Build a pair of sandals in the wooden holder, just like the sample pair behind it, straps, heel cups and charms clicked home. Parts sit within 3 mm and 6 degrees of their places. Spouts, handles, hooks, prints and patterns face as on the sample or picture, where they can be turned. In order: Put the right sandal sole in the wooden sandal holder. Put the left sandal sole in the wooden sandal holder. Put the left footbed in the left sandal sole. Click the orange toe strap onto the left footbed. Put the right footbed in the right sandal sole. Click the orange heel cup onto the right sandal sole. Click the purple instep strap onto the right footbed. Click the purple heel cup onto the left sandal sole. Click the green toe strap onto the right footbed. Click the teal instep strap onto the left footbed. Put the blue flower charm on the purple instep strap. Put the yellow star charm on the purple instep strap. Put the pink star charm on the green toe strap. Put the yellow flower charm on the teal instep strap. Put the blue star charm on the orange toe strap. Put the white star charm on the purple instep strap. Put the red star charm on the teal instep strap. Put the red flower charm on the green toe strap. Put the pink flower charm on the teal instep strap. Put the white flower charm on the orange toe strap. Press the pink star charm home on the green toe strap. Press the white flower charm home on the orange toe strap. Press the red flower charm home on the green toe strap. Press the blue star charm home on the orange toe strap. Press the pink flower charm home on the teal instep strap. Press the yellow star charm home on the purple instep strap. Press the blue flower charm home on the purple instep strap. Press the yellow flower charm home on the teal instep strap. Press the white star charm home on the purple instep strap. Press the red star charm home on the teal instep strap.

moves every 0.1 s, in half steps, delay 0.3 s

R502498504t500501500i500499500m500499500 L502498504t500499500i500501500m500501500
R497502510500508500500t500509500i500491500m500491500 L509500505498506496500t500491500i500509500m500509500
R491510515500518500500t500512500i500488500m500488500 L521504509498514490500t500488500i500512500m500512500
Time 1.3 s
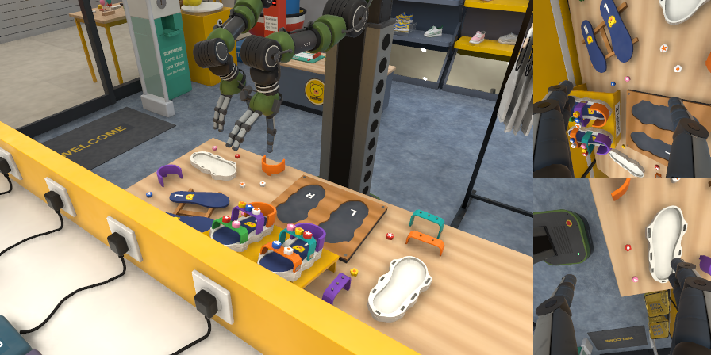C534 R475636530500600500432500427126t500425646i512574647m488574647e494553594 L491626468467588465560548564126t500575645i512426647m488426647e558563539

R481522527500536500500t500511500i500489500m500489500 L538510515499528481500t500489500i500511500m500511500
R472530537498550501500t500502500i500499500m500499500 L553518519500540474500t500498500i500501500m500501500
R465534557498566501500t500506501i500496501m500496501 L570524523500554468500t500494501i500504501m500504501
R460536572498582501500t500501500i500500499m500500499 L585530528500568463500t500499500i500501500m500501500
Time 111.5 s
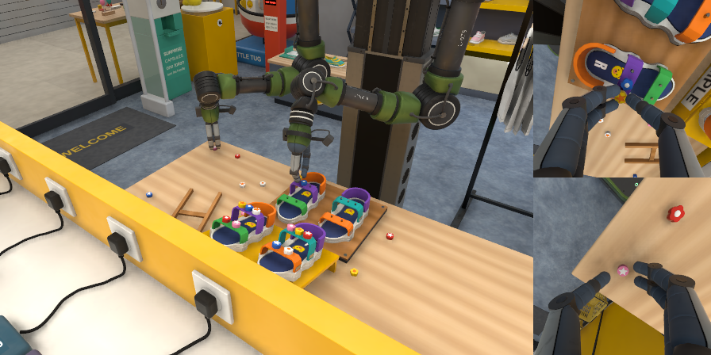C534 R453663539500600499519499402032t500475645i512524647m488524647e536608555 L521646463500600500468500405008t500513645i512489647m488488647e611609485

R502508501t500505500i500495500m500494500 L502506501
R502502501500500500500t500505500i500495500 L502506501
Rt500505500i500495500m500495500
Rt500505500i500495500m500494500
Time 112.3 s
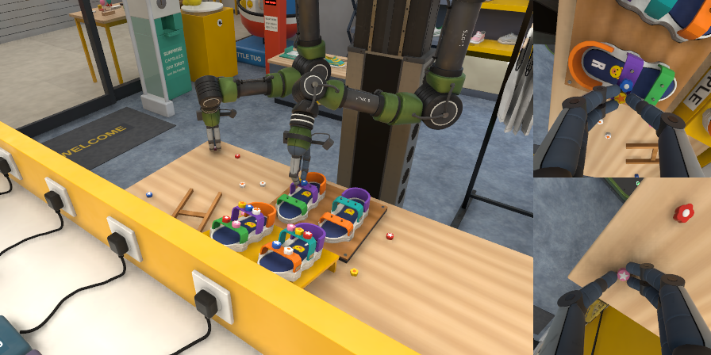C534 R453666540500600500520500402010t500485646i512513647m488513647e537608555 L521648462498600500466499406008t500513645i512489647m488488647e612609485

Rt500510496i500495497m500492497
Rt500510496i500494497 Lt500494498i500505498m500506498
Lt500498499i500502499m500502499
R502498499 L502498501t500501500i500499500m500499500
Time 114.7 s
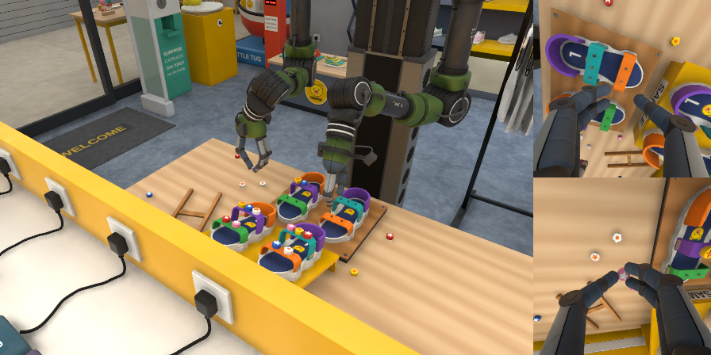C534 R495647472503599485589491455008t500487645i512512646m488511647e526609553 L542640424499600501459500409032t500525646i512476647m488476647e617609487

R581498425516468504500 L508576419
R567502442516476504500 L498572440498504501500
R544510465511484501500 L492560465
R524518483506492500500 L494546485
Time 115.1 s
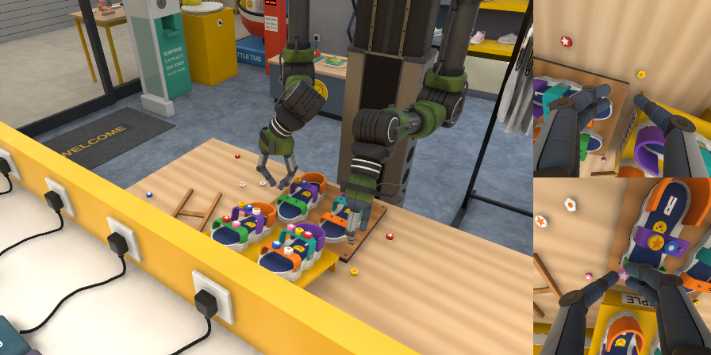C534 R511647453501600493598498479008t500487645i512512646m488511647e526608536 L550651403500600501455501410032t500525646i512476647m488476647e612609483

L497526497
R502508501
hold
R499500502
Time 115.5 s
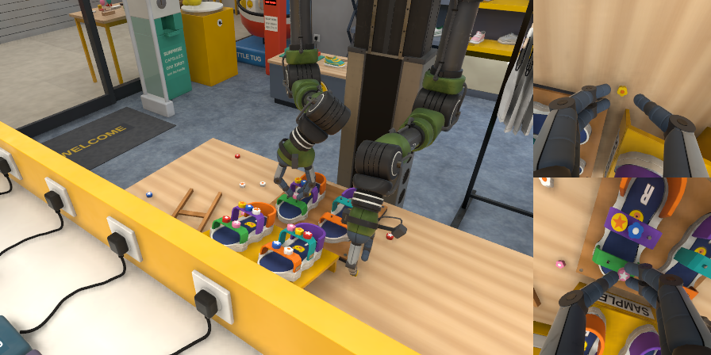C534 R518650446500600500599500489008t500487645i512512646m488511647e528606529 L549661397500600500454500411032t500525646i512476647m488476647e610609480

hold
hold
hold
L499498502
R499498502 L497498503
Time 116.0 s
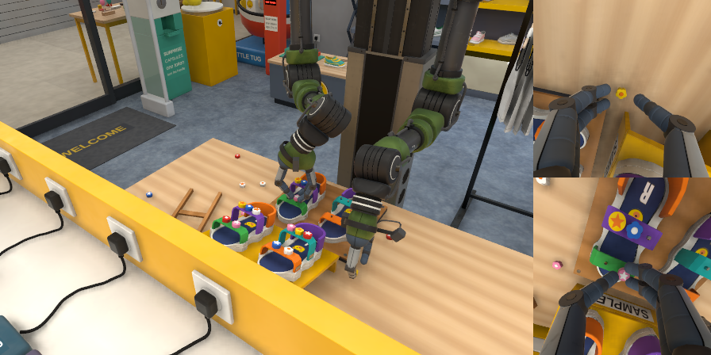C534 R518650446500600500599500489008t500487645i512512646m488511647e528606529 L549662396500600500454500411032t500525646i512476647m488476647e611609480

hold
R499500502
hold
hold
R501502504498488501500 L501508502500502500500t500495500i500505500m500506500
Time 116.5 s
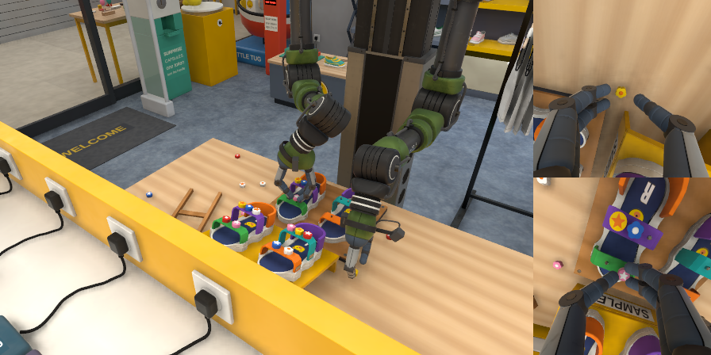C534 R518650446500600500599500489008t500487645i512512646m488511647e528606529 L548662397500600500454500411032t500525646i512476647m488476647e610609480

R501504504498480501500 L501518502
R501506504498482501500 L501522502500502500500t500495500i500505500
R501506502 L501516502t500495500i500505500m500506500
R501508502 L501510502t500495500i500505500m500506500
R501508502 Lt500495500i500505500m500506500
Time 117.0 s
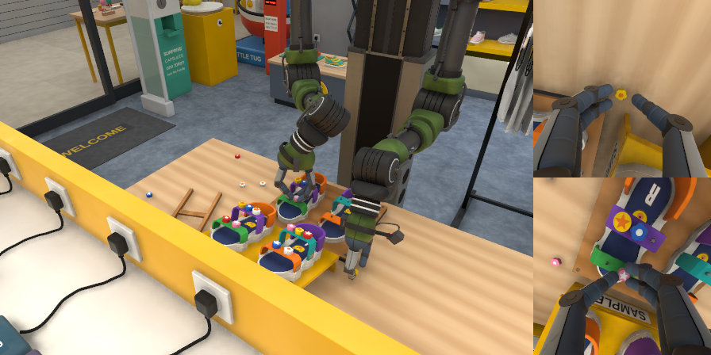C534 R518651446500600499600500497008t500487645i512512646m488511647e528607531 L548665397500600500453500412023t500521646i512480647m488481647e610609480

Lt500495500i500505500m500506500
Lt500495500i500505500m500506500
Lt500499500i500505500m500501500
Li500503500
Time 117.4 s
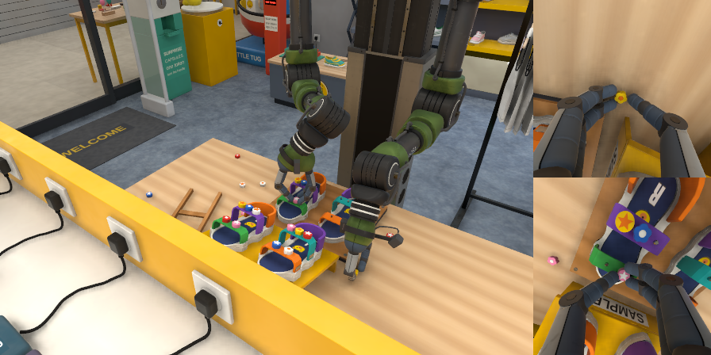C534 R518652446500600499600500498008t500487645i512512646m488511647e528607532 L548666397500600500453500412012t500515646i512486647m488487647e610609480

Lt500496498i500503498m500504498
Lt500492497i500504498m500507498
Lt500489496i500506497m500509497
Rt500506497i500495498m500494498 Lt500490496m500508497
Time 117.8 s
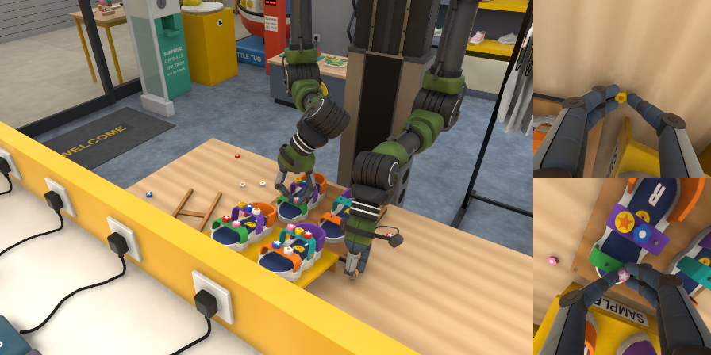C534 R518652446500600499600500498008t500487645i512512646m488511647e528607532 L548666397500600500453500412010t500515646i512488647m488488647e610609480

R501498502t500502499i500498499m500498499
Rt500499500i500501500m500501500
Rt500498500i500502500m500502500 Lt500492497
Rt500497500i500504500m500503500
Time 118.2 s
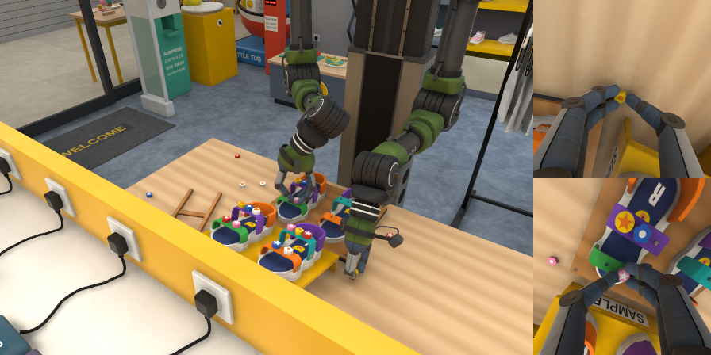C534 R518652446500600499600500498008t500486645i512512646m488511647e528607532 L548666397500600500453500412007t500513645i512488647m488489647e610609480

R501496502t500496500i500504500m500504500
Rt500490500i500511500m500512500
R501492502t500492500i500509500m500510500
R499488502 L501498502
R495480504m500503500 L501488502
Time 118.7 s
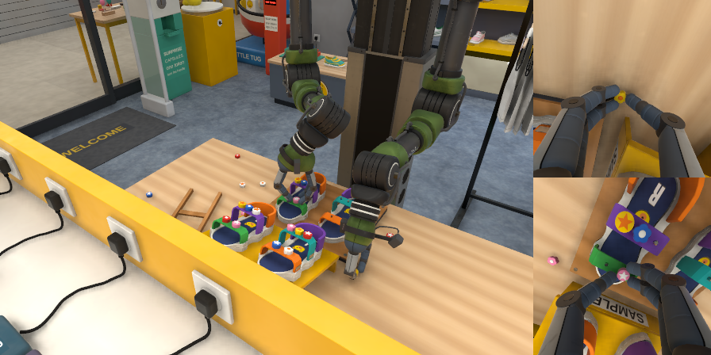C534 R518652446500600499600500498016t500482645i512516646m488515647e528607532 L548666397500600500453500412007t500513645i512488646m488489647e610609480

R487474506498504501500 L502476506
R468468511494514502500 L505460519496502499500
R445466518492524502500 L510446537493504498500
R416468528490536503500 L512430559491506496500
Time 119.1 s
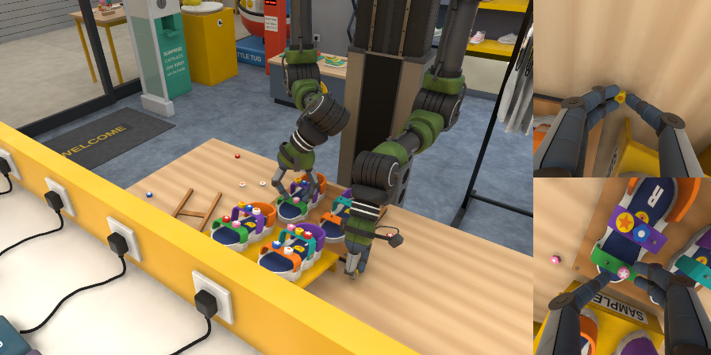C534 R518650446500600499600500498031t500475645i512524646m488524647e527607532 L548665397500600500453500412007t500513645i512488646m488489647e611609480

R393472534488544503500 L514422579493506496500
R372484538488552503500 L510420601497508497500
R358496540488556501500 L506426619499512498500
R352508542489560499500 L503448628504514501500
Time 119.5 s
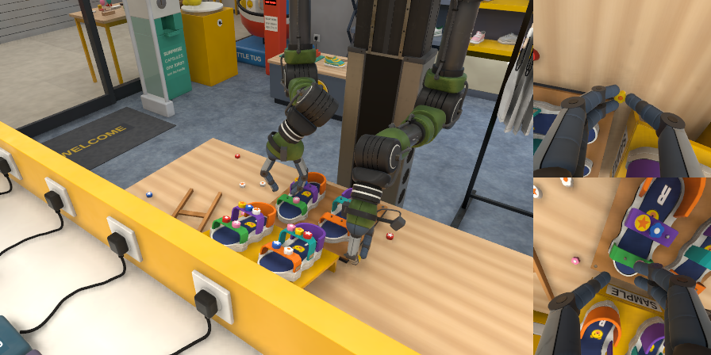C534 R507644449498600494598501482032t500475645i512524646m488524647e525607534 L550655404501600496451497413007t500513645i512488646m488489647e616609487

R350514542491560498500 L502472626506514500500
R350520542493560498500 L498490611509512502500
R350524542495560497500 L496502590509510502500
R350528542497560497500 L498514559507506502500
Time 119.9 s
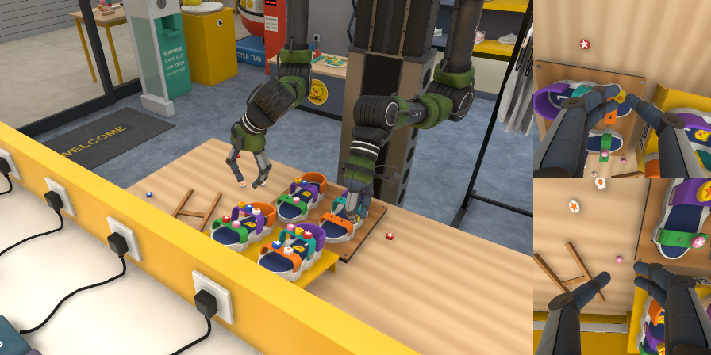C534 R481643456496599488586498449032t500475645i512524646m488524647e521607535 L551643424501600495445497417007t500513645i512488646m488489647e628607495

R351530540498560494500 L499524534
R351534538502560493500 L500520515
R353536539504560493500 L500510506502500501500
R359536538508558492500
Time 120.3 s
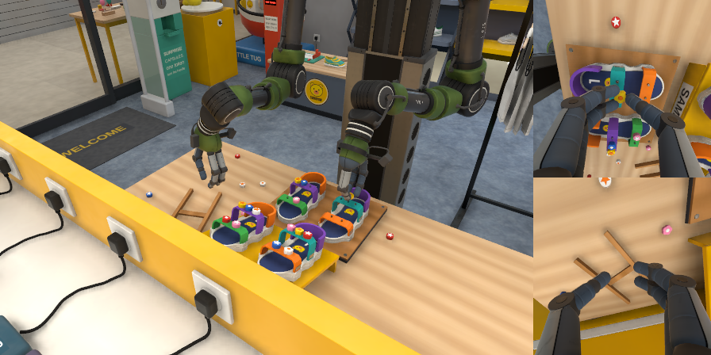C534 R454648464494599487561493421032t500475645i512524646m488524647e511605528 L551644439500600499440499420007t500513645i512488646m488489647e635606496

R369534537510554491500
R392528530512546490500
R418524525512538492500
R451524518509524495500
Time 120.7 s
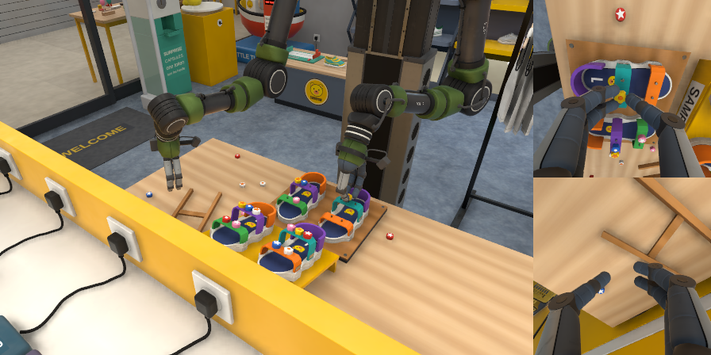C534 R427655470496600492528494404032t500475645i512524646m488524647e492596518 L550646440500600500440500420007t500513645i512488646m488489647e635606497

R476524511506514498500
R493518506
R501508502
hold
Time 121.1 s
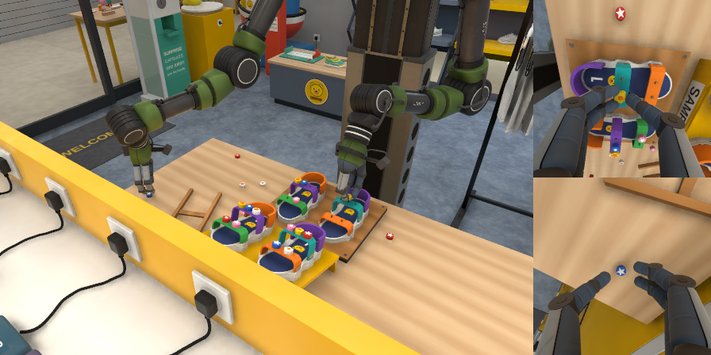C534 R413660475500600499506499400032t500475645i512524646m488524647e479586512 L550646440500600500440500420007t500513645i512488646m488489647e635606497

hold
hold
hold
hold
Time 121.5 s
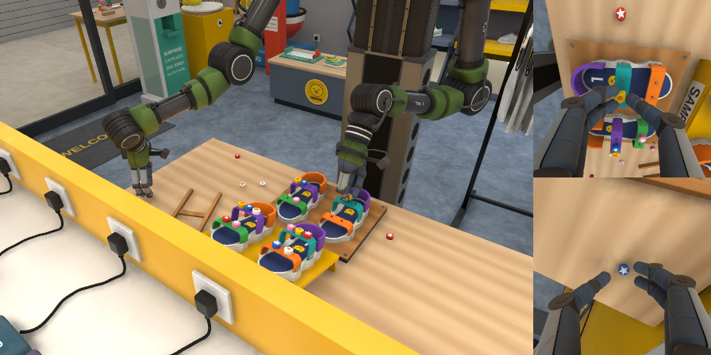C534 R412662475500600500505500400032t500475645i512524646m488524647e478585511 L550646440500600500440500420007t500513645i512488646m488489647e635606497

R504498501 L502500499
L504500499
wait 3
R502506501500498500500t500503500i500496500m500496500 L502502499499506498500
R501516502t500504500m500495500 L500506500499510498500
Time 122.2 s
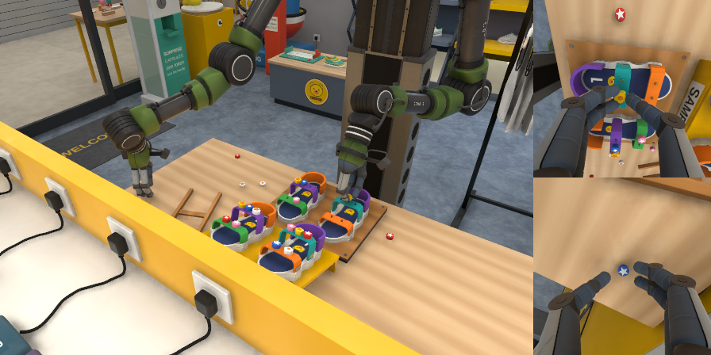C534 R413662475500600500505500400032t500475645i512524646m488524647e478585511 L551646440500600500440500420007t500513645i512488646m488489647e635606497

R501520502i500496500m500495500e492498494 L500508500
R500518500t500504500i500496500m500495500 L501508502500504500500
Rt500504500i500496500m500495500 L502506501
Rt500504500i500496500m500495500 L502506501
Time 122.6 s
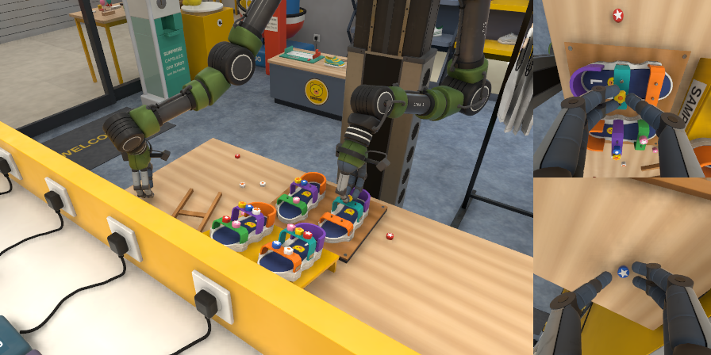C534 R412665475500600500506500400025t500478645i512521646m488520647e477585510 L551647440501600500437500422007t500513645i512488646m488489647e635606497

Rt500504500i500496500m500495500
Rt500504500i500496500m500495500
Rt500504500i500496500m500495500
Rt500504500i500496500m500495500
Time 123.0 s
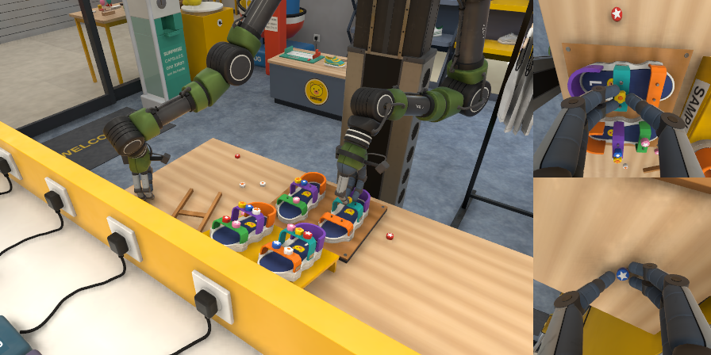C534 R412666474500600500506500400016t500483645i512516646m488515647e477585510 L551648440501600500437500423007t500513645i512488646m488489647e635606497

Rt500499500i500495500m500499500
R503500503t500501500i500499500m500498499
Rt500504498i500498499m500496498
Rt500508497i500497498m500494498
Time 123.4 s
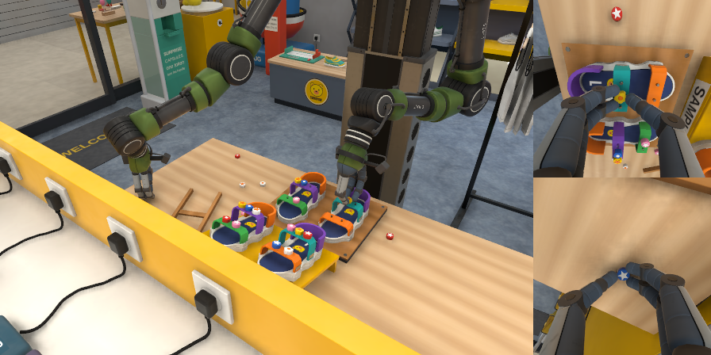C534 R412666474500600500506500400010t500485646i512513647m488512647e477585510 L551648440501600500437500423007t500513645i512488646m488489647e635606497

Rt500509496i500495497m500493497 Lt500495498i500505498m500506498
Rt500508497 Lt500498499i500502499m500502499
Ri500494498 L502498501t500501500i500499500m500499500
Lt500502500i500498500m500498500
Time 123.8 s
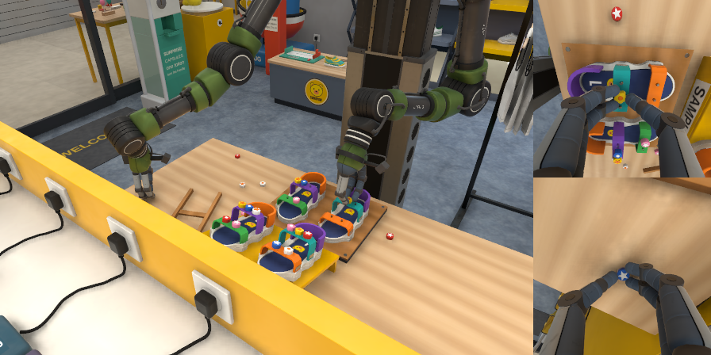C534 R412666475500600500506500400008t500486645i512512646m488511646e477585510 L551648440501600500437500423008t500513645i512488646m488489647e635606497

Rm500494498 Lt500503500i500496500m500497500
L500496500t500504500i500495500m500496500
Lt500510500i500490500m500488500
L500492500t500508500m500490500
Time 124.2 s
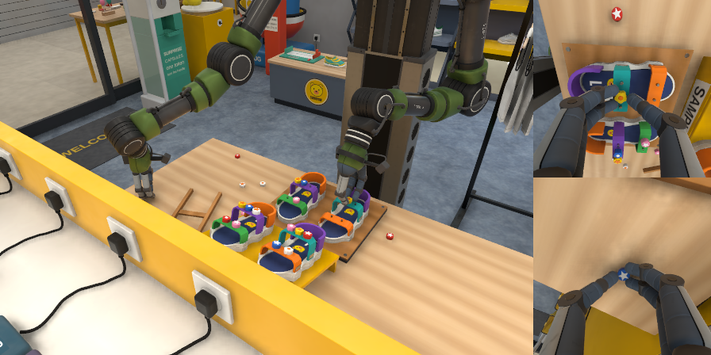C534 R412666475500600500506500400008t500487644i512512646m488511646e477585510 L551648440501600500437500423012t500516645i512486646m488487647e635606497

L502488501
L504482501500496500500
L506480500498490501500
L512478499495476505500
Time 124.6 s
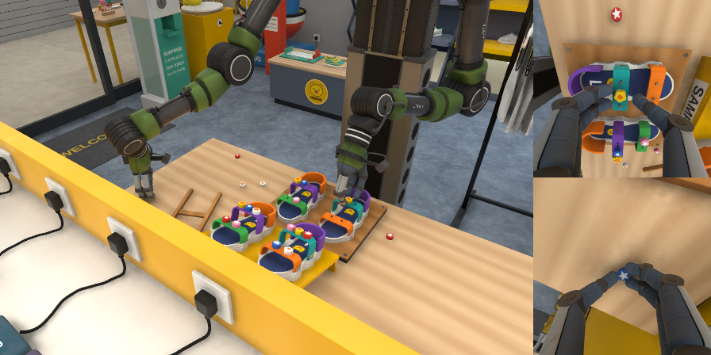C534 R412666475500600500506500400008t500487644i512512646m488511646e477585510 L550647440501600500437500423030t500524645i512477647m488477647e635607497

R502496501 L520478498490462509500
R502488501500498500500 L528478496487444514500
R508478498500496500500 L533478493486430516500
R524468491499488502500 L534482488486414523500
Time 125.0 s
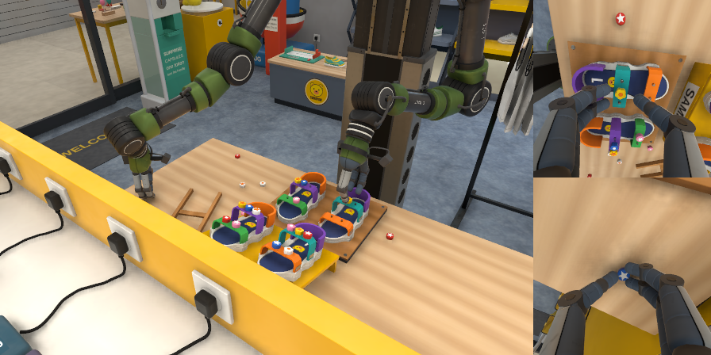C534 R412666475500600500506500400008t500487644i512512646m488511646e477585510 L552643439498600497447497415032t500525645i512476647m488476647e636606497

R548464484499478502500 L535486486487404527500
R574460475497464503500 L533492484490400532500
R597456467497452503500 L531498483495398535500
R617456459499442502500 L528506482498398536500
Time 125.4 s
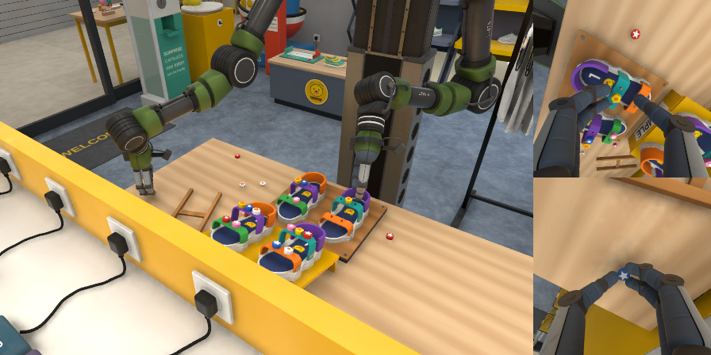C534 R416661473499600499512500401008t500487644i512512646m488511646e482590512 L558640437490598486495485401032t500525645i512476647m488476647e642604497

R633456454499434502500 L525510478501398539500
R640460452501430502500 L523514479505400540500
R644464451501430502500 L521518478508402543500
R646468450501430502500 L519520478511404545500
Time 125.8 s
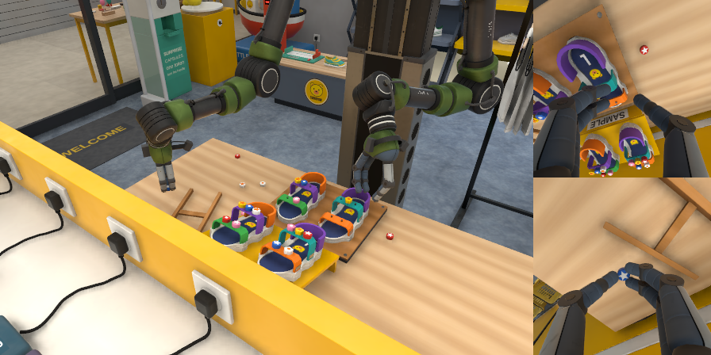C534 R435654466498600498545499410008t500487644i512512646m488511646e499600518 L563641433480595474558490419032t500525645i512476647m488476647e641605497

R646474450501430502500 L517524479514404548500
R648480450502430501500 L515526481518404549500
R646484450502430501500 L514526482520406550500
R646488450502430499500 L511526480524408549500
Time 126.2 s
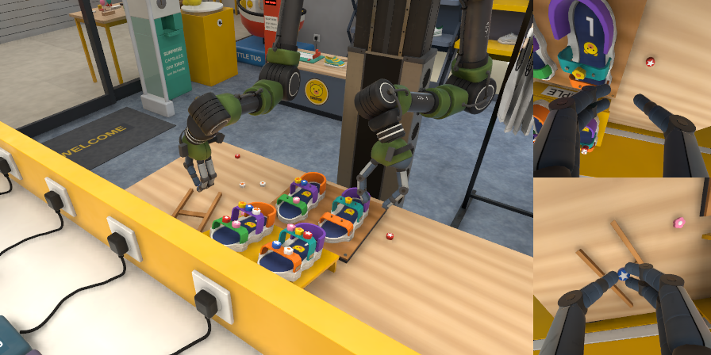C534 R461648457497600497579501438008t500487644i512512646m488511646e513605525 L566644429472590465593516467032t500525645i512476647m488476647e637605499

R646490450502430499500 L511526480527408551500
R648494452501430498500 L511524480531410550500
R648496452501430498500 L510524483533410549500
R648498450501430498500 L508522485536412548500
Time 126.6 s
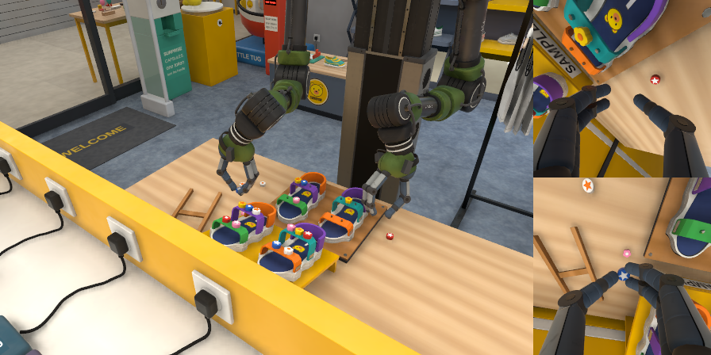C534 R488645447497600498597503478008t500487644i512512646m488511646e522607528 L568649425467585460585546526032t500525645i512476647m488476647e633606503

R638500453502436499500 L507520488537416544500
R595502469501456498500 L504512493527442530500
R546500487 L503504497515472515500
R512500499499494498500
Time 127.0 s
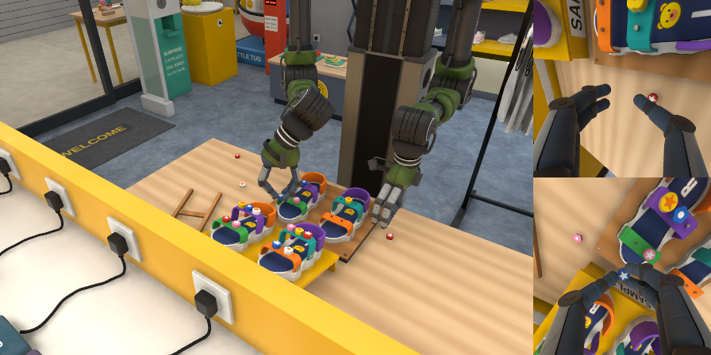C534 R514645439498600499598503521008t500487644i512512646m488511646e527607527 L569654422464584459541554574032t500525645i512476647m488476647e627606505

L499498502
hold
hold
hold
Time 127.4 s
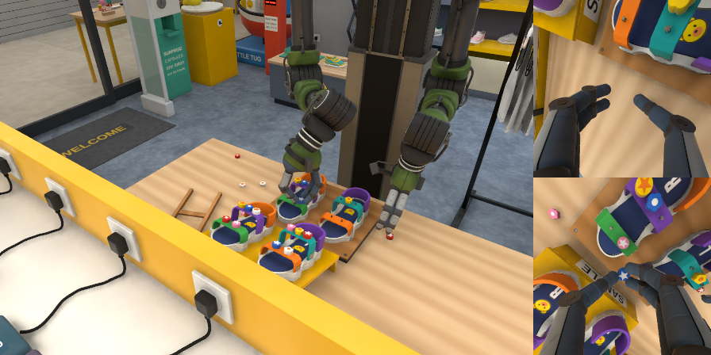C534 R521645436498600499595502530008t500487644i512512646m488511646e529606527 L570654421464584460528551582032t500525645i512476647m488476647e625607505

R496500501
hold
hold
hold
R542502488500480500500 L502504499516468514500
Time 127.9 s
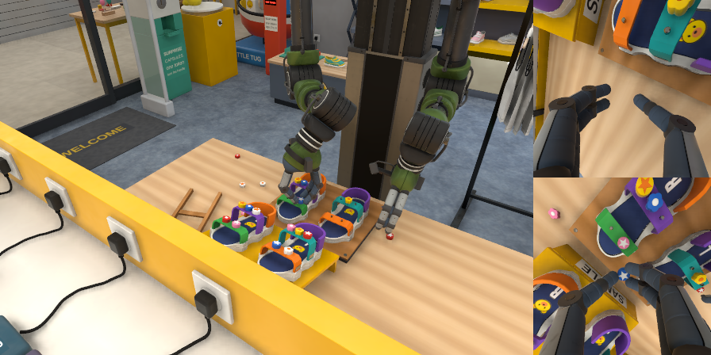C534 R520645436499600499595502530008t500487644i512512646m488511646e528606527 L570654421464584460528551582032t500525645i512476647m488476647e625607505

R584506474502462499500 L505510495532438526500
R601510469501454498500 L506512490545416533500
R588512473501460498500 L507510490548410530500
R558518484501472498500 L509506493551408525500
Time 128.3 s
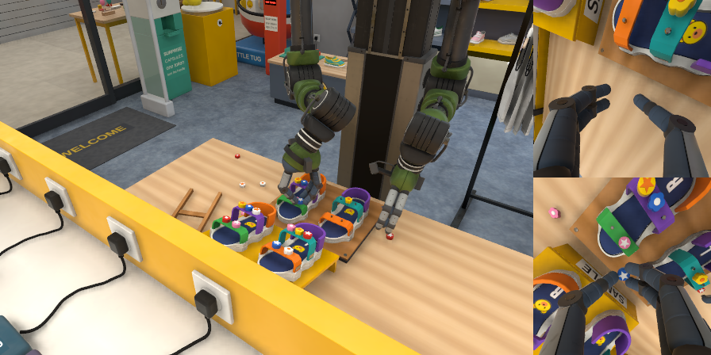C534 R524646435499600499593502536008t500487644i512512646m488511646e530606526 L570655421464585461517547586032t500525645i512476647m488476647e623607505

R531522493 L508504498550406521500
R512516499499494498500 L508502500550406515500
L507502504548404509500
L509502510547404503500
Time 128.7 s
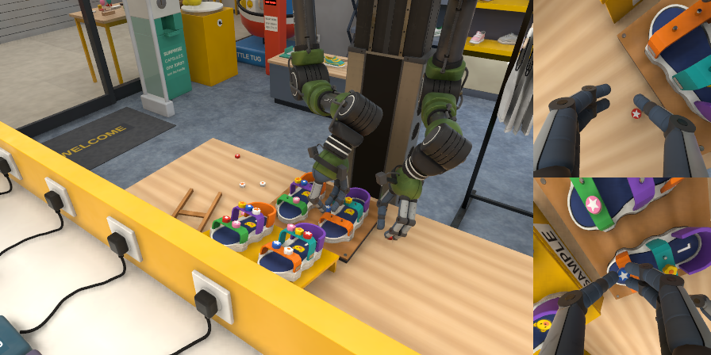C534 R538649430500600500583500556008t500487644i512512646m488511646e533605523 L571657419469590468459518590032t500525645i512476647m488476647e620607504

L510504514545402498500
L509504518539406491500
L508504523535414486500
L507506525529426484500
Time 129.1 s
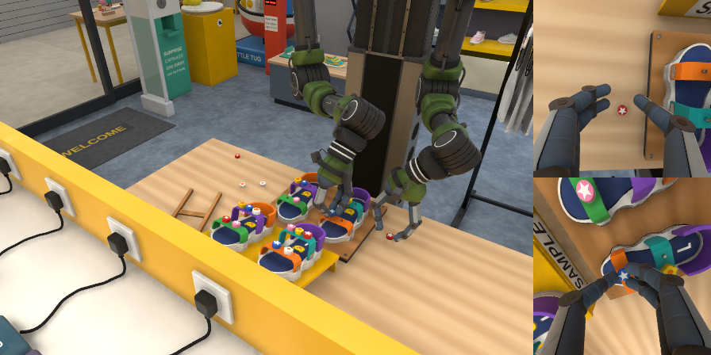C534 R539650430500600500582500558008t500487644i512512646m488511646e533605523 L573658420480596481415493552032t500525645i512476647m488476647e619607506

L506506521520440484500
L504514515513458488500
L503520512506476492500
L502518508503488495500
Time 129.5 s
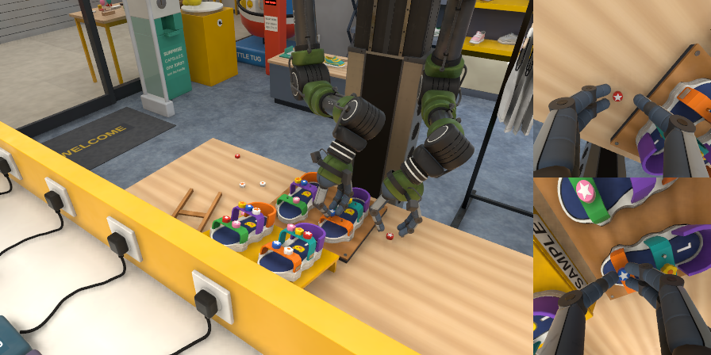C534 R539650430500600500582500558008t500487644i512512646m488511646e533605523 L575659424495600496400495501032t500525645i512476647m488476647e622606508

hold
hold
hold
R499502504498496501500
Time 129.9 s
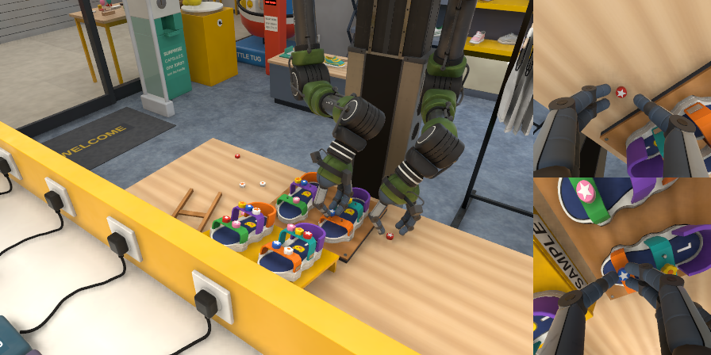C534 R539650430500600500582500558008t500487644i512512646m488511646e533605523 L576662425500600500401500485032t500525645i512476647m488476647e623606509

R499504504498494499500
R499506504
R501506502
R501508502
